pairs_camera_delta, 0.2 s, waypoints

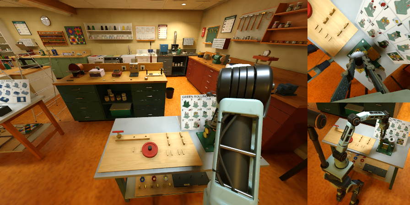R 397 118 672, -1 84 54, 46 -48 75, 27. Base. Camera 677, 0 -84 -54

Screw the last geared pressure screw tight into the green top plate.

position x=+0 y=+1 z=-2 rotation rx=-0.5 ry=+22.4 rz=+14.2 grip=-6 | base forward=+0 left=+0 turn_left=+0.0
